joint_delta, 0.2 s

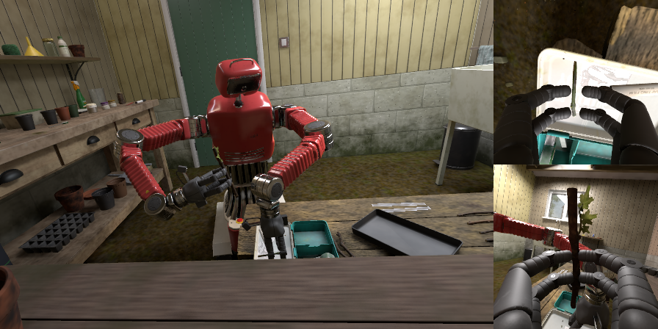R joints 130 36 -124 79 43 74 130, 676 -54 289, -13 95 29, 97 7 22, 6, tips 18 -11 130, 18 10 130, -18 11 130, -18 -10 130. L joints 120 10 -101 60 -89 78 -128, 751 58 26, 5 2 -100, -100 -4 -5, 13, tips 18 15 130, 18 -14 131, -18 -14 131, -18 13 130. Torso joints 24. Camera 1389 -2 594, -93 0 -37, 5 99 -11

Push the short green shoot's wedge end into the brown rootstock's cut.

R500500500500500500500494t500505497i500493496m500492495r500508495 L499499500499499499500501t500500499i500499500m500499500r500501500
